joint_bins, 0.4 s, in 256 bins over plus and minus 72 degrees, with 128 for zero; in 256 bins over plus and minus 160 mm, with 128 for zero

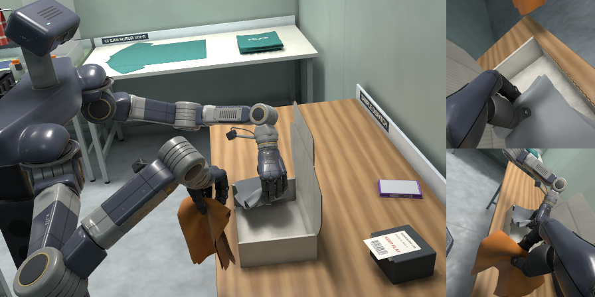R joints 74 84 -66 103 119 -84 -42, 398 -225 267, 2 9 -100, 25 96 9, 0, tips 17 35 125, 21 51 126, 8 49 126, -13 47 121, -28 49 110. L joints 19 68 -66 59 90 -77 -58, 562 28 101, 0 -1 -100, -1 100 -1, 1, tips 18 -35 125, 21 -52 126, 5 -50 125, -13 -47 122, -28 -49 109. Torso joints 557. Base. Camera 472 -1081 860, -2 88 -47, 99 -3 -10

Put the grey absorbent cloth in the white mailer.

128 128 128 128 128 128 128 0 128 128 128 128 128 128 128 128 128 128 128 128 128 128 128 107 129 121 112 119 136 135 0 128 128 128 128 128 128 128 128 128 128 128 128 128 128 128 128 128 128 128
